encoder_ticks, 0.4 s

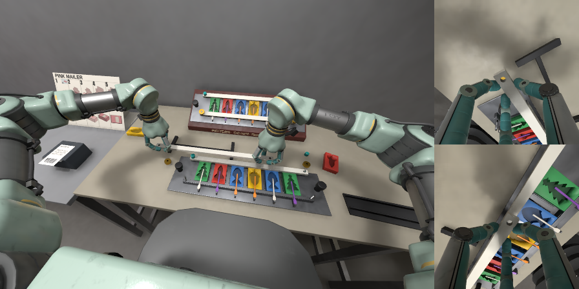R joints 85 30 -85 105 -132 115 37, 479 -113 85, 1 0 -100, -100 0 -1, 25, tips 0 -24 146, 17 9 145, -16 10 145. L joints 95 55 -99 106 -121 103 19, 477 307 85, 1 1 -100, 100 0 1, 24, tips 0 22 146, 14 -11 145, -15 -11 145. Torso joints 355. Base. Camera 105 14 540, 68 11 -73, 16 -99 0
3020,2391,1084,3247,549,3352,2467,25,0,-24,146,17,9,145,-16,10,145,3133,2678,927,3259,672,3215,2263,24,0,22,146,14,-11,145,-15,-11,145,355,0,0,2048

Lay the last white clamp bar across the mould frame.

3008,2564,1094,3436,561,3356,2487,10,0,-15,142,16,3,144,-14,3,143,3107,2626,964,3439,646,3239,2486,8,0,14,143,10,-6,142,-11,-5,143,355,0,0,2048
